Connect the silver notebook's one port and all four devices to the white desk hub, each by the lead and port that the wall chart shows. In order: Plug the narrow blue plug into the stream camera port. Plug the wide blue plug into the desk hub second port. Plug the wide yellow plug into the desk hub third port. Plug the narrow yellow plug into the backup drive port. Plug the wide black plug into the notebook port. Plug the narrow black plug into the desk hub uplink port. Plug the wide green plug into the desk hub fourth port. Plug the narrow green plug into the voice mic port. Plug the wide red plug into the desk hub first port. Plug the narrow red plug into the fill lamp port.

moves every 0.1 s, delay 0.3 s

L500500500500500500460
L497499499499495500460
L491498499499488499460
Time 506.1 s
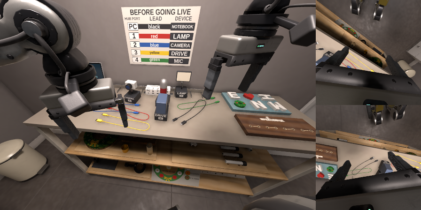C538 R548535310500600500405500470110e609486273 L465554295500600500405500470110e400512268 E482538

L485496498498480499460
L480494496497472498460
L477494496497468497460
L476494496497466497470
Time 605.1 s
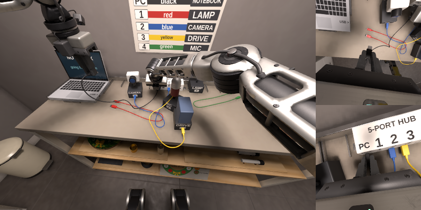C546 R503597383506587549599499489012e546526306 L441548341503599510597500475015e394502280 E500546

hold
R500499498500501500515 L500500500500498500500
R500499499 L499501504501492500500
R500500500500500500500 L498503509502485500500
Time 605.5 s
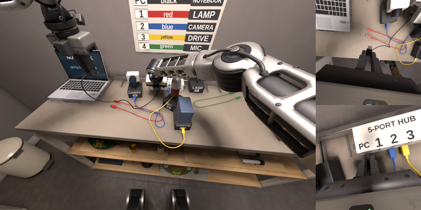C546 R503597383506586550599500489012e546525306 L441548341503599510597500475015e394502280 E500546

L497505514503476500500
R500499501 L497506518504469500500e508495506
R500487502 L497506519505466500500
R500473502499500500500 L497505520505466501500
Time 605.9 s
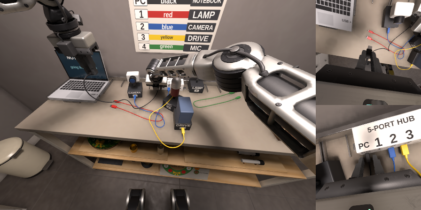C546 R503597383506586550599500489027e546525306 L440549343501599512600500491015e394502280 E500546

R501458500498501500500 L497506519504466502500
R502448498496502501500 L497506519504465502500
R503442495495502501500 L497507519504465503500
R503440492494502501500 L497509520504465504500
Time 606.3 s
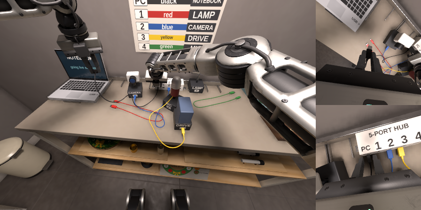C546 R503589384506587549599500489027e547522306 L439551352492598517591500541015e399501284 E500546

R503439489493503501500 L498516519503466504500
R506440488493504501500 L499524517503467504500e528507519
R515445484493505501500 L500539512502470504500e526514519
R527451480493507501500 L503552508502476504500
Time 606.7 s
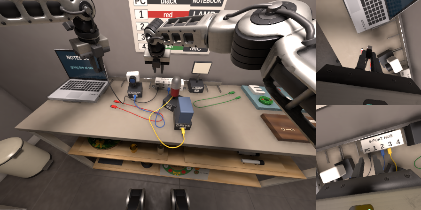C546 R504564381506590542599500486027e549510305 L438555360479597515559500581015e408500291 E500546

R539462476494510501500 L502558504502482504500
R547473473495511501500e545474488 L500556502501488503500
R551483472495512501500e549478485 L495544502501493501500
R550488474496511501500 L491531502
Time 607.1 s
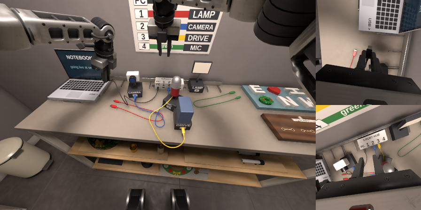C546 R512541373507594533597501477027e553498301 L438573365468595506522501598015e419506299 E500546

R540493479497509501500 L490519501
R528496485497507501500 L493513500
R515499492498504500500 L496507501
L497505500
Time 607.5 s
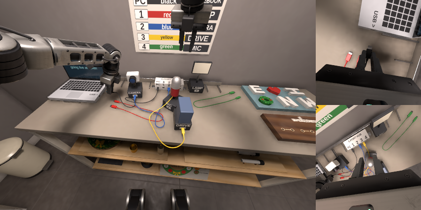C546 R533533362510596526592501462027e573489295 L436591365466594504512500599015e422516303 E500546

hold
hold
hold
R500500500
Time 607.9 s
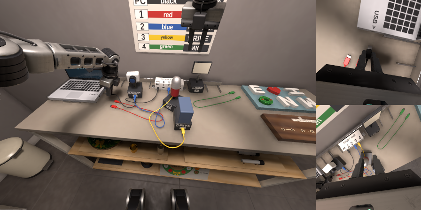C546 R538533359511597524591500457027e579488292 L434594366466594505513500599015e421519303 E500546

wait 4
L490508502500499501500
L480514504500498501500
L476514505500498500500
L478509504500498500500
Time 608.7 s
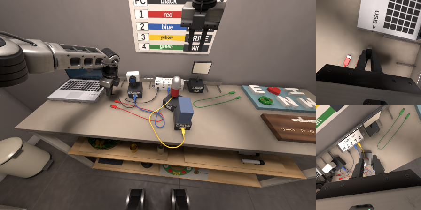C546 R538533359511597523590500457027e579488292 L434594366466594505513500599015e420519303 E500546

L487504502500499500500
L496502500
hold
L500500500
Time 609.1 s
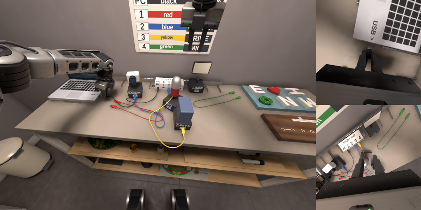C546 R538533359511597524590500457027e579488292 L424599367466594503509500600015e419523302 E500546

hold
L497500500
L494500501
L491500501
L492499501
L493499500
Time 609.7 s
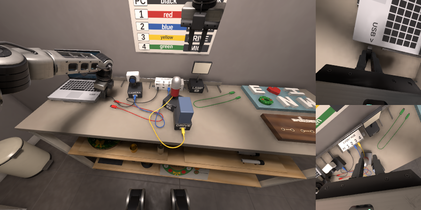C546 R538533359511597523590500457027e579488292 L424599367466594503510500600015e418523302 E500546

hold
L494500501
hold
hold
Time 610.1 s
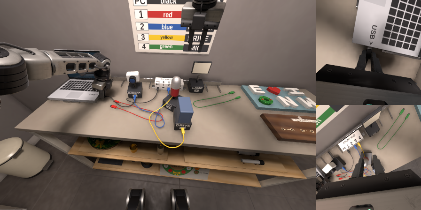C546 R538533359511597523590500457027e579488292 L422599368467594503510500600015e417523302 E500546

L491500501
L488500501
hold
hold
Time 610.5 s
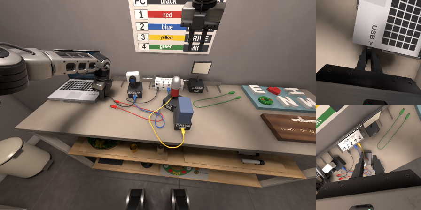C546 R538533359511597524590500457027e579488292 L422599368467594503510500600015e417523302 E500546

hold
L497500500
L502500500
L503500500
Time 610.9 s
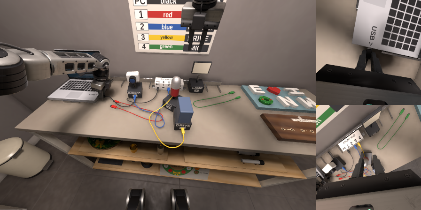C546 R538533359511597524590500457027e579488292 L421599368467595503510500599015e417523302 E500546

hold
hold
hold
L497500500
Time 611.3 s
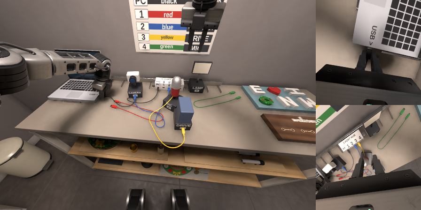C546 R538533359511597523590500457027e579488292 L422600368466594503510500600015e418523302 E500546

L493500501500500501500
L489501501500500502500
L486501501
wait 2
L492501501
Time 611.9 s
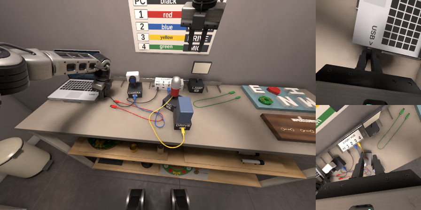C546 R538533359511597524590500457027e579488292 L421600368466594503510501599015e417523302 E500546

hold
L491502501
L490502501501499503500
L488503501
hold
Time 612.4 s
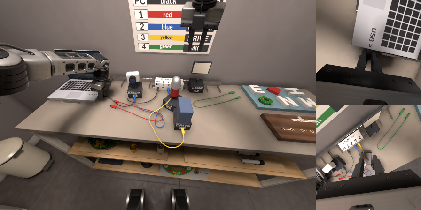C546 R538533359511597524590500457027e579488292 L420600368466594503510500599015e417524302 E500546

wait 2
L492502501500500502500
L496502500500500501500
L500501500500499500500
L503500500
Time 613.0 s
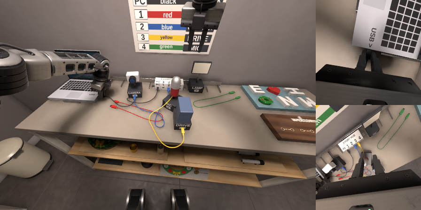C546 R538533359511597524590500457027e579488292 L420600368465594503510500600015e417524302 E500546

L504500499500500499500
hold
hold
L503500500499500499511
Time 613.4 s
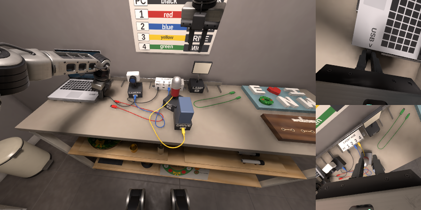C546 R538533359511597523590500457027e579488292 L420600368465594503509500600015e418523302 E500546

L502500500
L499500500500500500500
L499498500
L506488497500502500500
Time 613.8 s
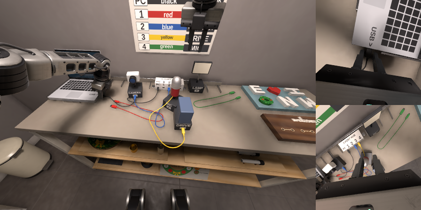C546 R538533359511597523590500457027e579488292 L421600368466594503510500599026e417523302 E500546

L513477493500505500500
L511470483500515500500
L506467473500526500500
L501469467500532500500e459471467
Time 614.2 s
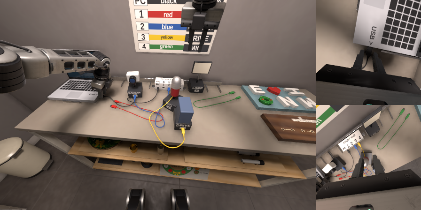C546 R538533359511597523590500457027e579488292 L423596367466594504512500599026e417522301 E500546

L499474467500532500500e462478465
L498480473499526500500e470487470
L498486481499519500500e479495478
L500493490499510500500e490498489
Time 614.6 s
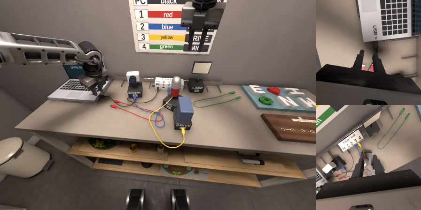C546 R538533359511597523590500457027e579488292 L425583356470594517548500588026e404510292 E500546

Le498498497
hold
hold
hold
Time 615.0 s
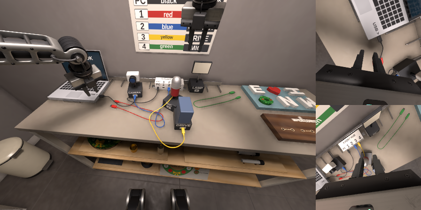C546 R538532359511597523590500457027e579488292 L424577349474594523567500574026e394506282 E500546

hold
B500500504
B500500515
B500500530
L498501499 B500500545
R498500500 B500500557
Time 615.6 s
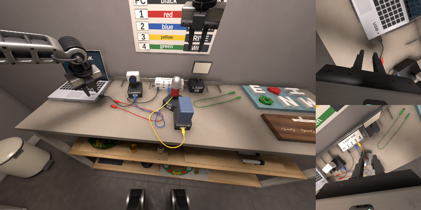C546 R538533359511597523590500457027e579488292 L424577349474594523567500574026e394506282 E500546

B500500565
L499500500 B500500570
B500500570
B500500566
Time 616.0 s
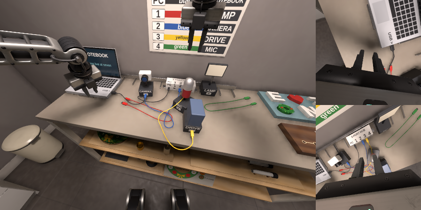C546 R538533359511597523591500457027e579488292 L424578348474594523567500574026e394506282 E500546

B500500558
B500500547
L501499500 B500500532
R501500500 B500500516
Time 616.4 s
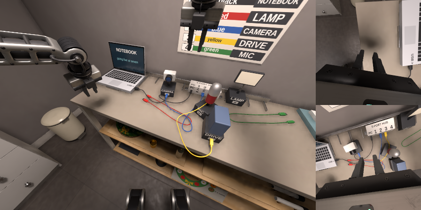C546 R538533359511597523590500457027e579488292 L424578348474594523567500574026e394506282 E500546

R502500500 L502500501
L502500501
hold
hold
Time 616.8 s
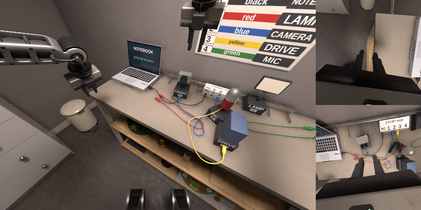C546 R538533359511597523590500457027e579488292 L424578348475594523567500574026e394506282 E500546

R502501499
R511504496500503500500
R523508493499507500500
R537513488499510501500
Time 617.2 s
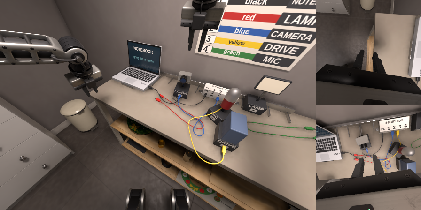C546 R538532359511597524590500457027e579488292 L424578349474594523567500574026e394506282 E500546

R547517484499513501500
R552518482499515501500
R553519482498515501500
R554520482498515501500
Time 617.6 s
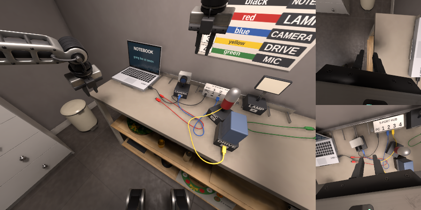C546 R547536356513597522586500450027e587489289 L424578349474594523567500574026e394506282 E500546

R554520482498515501500e532511476
R554519482499515501500
R554518482499515501500
R554519481498515501500
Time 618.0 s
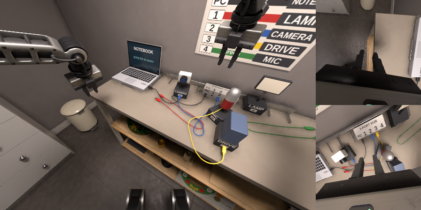C546 R570544348515597517573501432027e604494280 L424578349474594523567500574026e394506282 E500546

R553519481498515501500
R553519482499515501500
R554519482499515501500
R555520482499515501500
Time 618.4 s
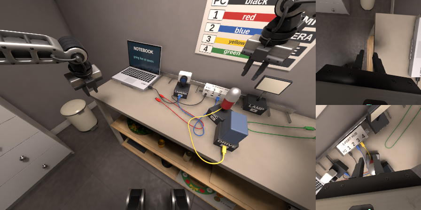C546 R593552340516598512556501417027e617500269 L424577349474594523567500574026e394506282 E500546

R554520482499515501500
R553519482499515501500e512524479
R553519482500515501500
R554520482500515501500
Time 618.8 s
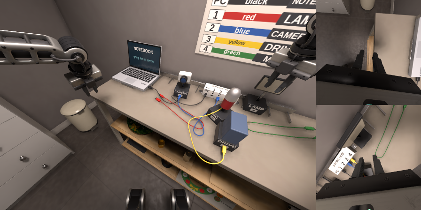C546 R617561332516598506536500407027e625509258 L424577349474594523567500574026e394506282 E500546

R554519482500515501500
R554519482500515501500
R554519482500515501500
R551518483500514501500
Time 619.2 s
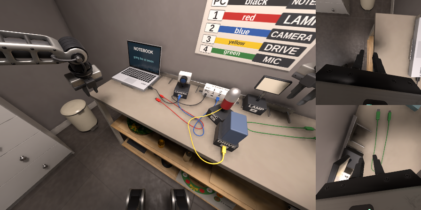C546 R640570324515599502514500401027e629518250 L424578349474594523567500574026e394506282 E500546

R545518485500512501500
R530519491500508500500
R516520496500504499500
R506516499
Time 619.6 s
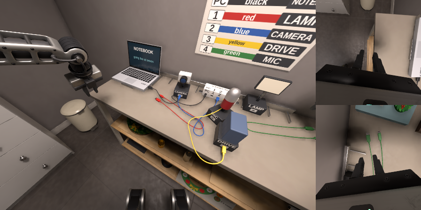C546 R663578316512599499491500400027e630521249 L424578349474594523567500574026e394506282 E500546

R502512500
R500508500500500500500
R500505501
hold
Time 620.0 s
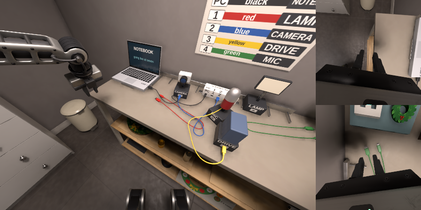C546 R672586313512599498483500401027e629523252 L424578349474594523567500574026e394506282 E500546

R500501500
hold
hold
R501511501500497500500
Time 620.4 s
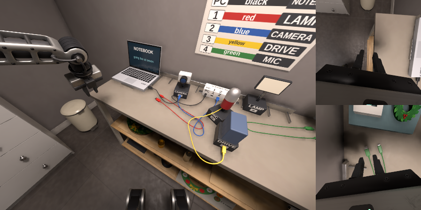C546 R672588313512599498483500401027e629523253 L424578349474594523567500574026e394506282 E500546

R502521502500495500500
R502525502500495500500
R502522501
R502517500
R501512501500499500500
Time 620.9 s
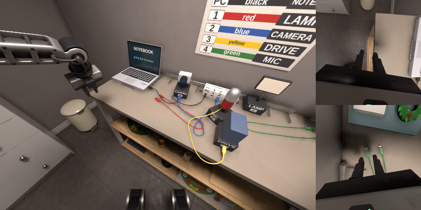C546 R673593313512599498487500401027e629524254 L424578349474594523567500574026e394506282 E500546

R501508500
R501505500
hold
hold
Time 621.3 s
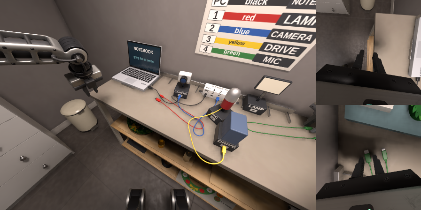C546 R673601313512599498490500401027e628527256 L424578349474594523567500574026e394506282 E500546

R501501500500500500474
R502500499
hold
hold
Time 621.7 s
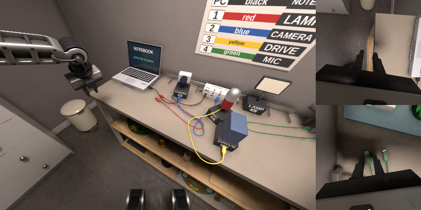C546 R674602313512599498490500400026e628527257 L424578349474594523567500574026e394506282 E500546

hold
R498488499
R494475498500499500500
R486464496501496500500
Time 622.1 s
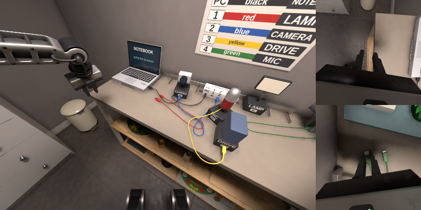C546 R674602313512599498490500400015e628527257 L424578349474594523567500574026e394506282 E500546

R477459496500491500500
R468456496500487500500
R462457497499484501500
R458459500499482501500
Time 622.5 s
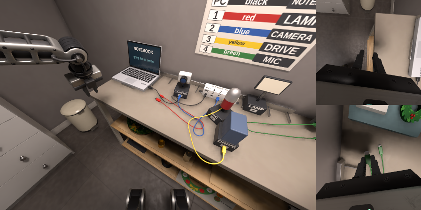C546 R670590312513599500495501400015e630525251 L424578349474594523567500574026e394506282 E500546

R455462504499481500500
R452468511499479500500
R450475518499477501500
R449484526499477501500
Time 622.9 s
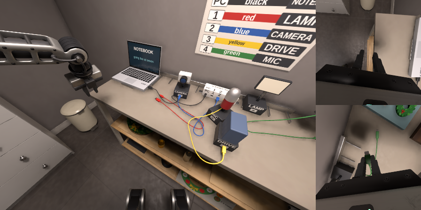C546 R653572312513599503519500402015e632525240 L424578349474594523567500574026e394506282 E500546

R450491531500477501500e493481527
R451496534500477501500e491481530
R452498535500478500500e488483534
R454509535500479500500e486487535
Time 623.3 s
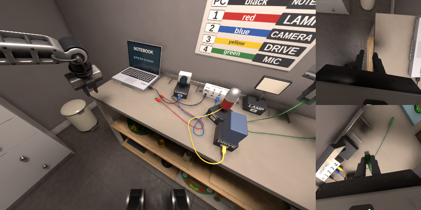C546 R632563321511599506550499413015e631522245 L424578349474594523567500574026e394506282 E500546

R459518534501481501500
R466529530501485501500
R473538526501489501500
R480543521500492500500
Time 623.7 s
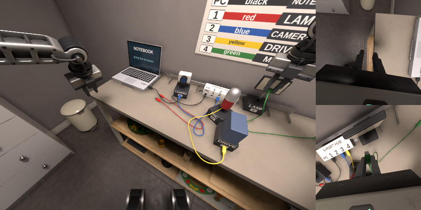C546 R612564336509599509575499434015e626514259 L424578349474594523567500574026e394506282 E500546

R486543515500494500500
R492537507501497500500
R497528501
R499518498
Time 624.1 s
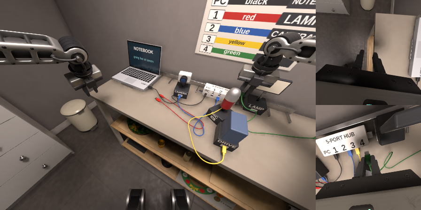C546 R601580346507599510585499447015e620516272 L424577349474594523567500574026e394506282 E500546

R500512498
R500508499
R501505499
hold
